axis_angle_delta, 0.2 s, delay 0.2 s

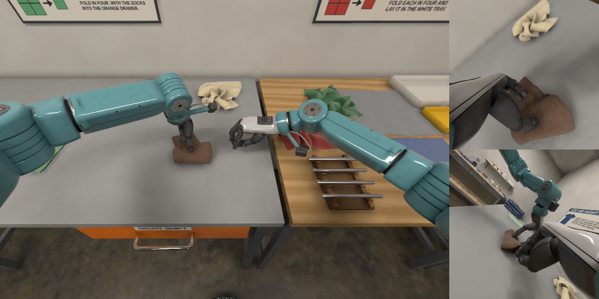R 558 -35 888, 7 49 -87, 12 86 50, 0, tips 10 43 121, 22 48 125, 3 51 126. L 592 117 861, -25 -9 -97, -91 -33 26, 52, tips 15 -13 124, 21 -80 125, 4 -80 125. Base. Head 0 49. Camera 164 0 1316, 66 0 -75, 0 -100 0

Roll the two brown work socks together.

right position: 0.0 0.0 0.0; thumb: -0.1 0.0 0.0; index: 0.0 0.1 0.1; middle: 0.0 -0.1 -0.1
left position: 0.9 0.6 -0.1; rotation: 0.38 -0.91 0.19 9.7; gripper: 5.0; thumb: 0.0 -0.2 0.0; index: 0.0 0.0 0.0; middle: 0.0 0.0 0.0
base: 0.0 0.0 0.0
